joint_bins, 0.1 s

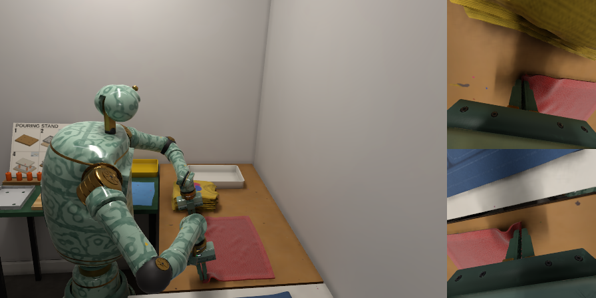R joints 57 53 -75 125 -164 102 129, 406 -216 17, 21 -1 -98, -98 1 -21, 4. L joints 73 45 -93 123 80 -96 22, 405 166 15, 20 -1 -98, 98 1 20, 4. Torso joints 300. Base. Camera 246 -1241 878, 18 92 -34, 98 -17 7

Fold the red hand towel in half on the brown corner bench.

131 129 129 129 130 131 126 0 131 128 129 129 133 125 128 12 128 128 128 128
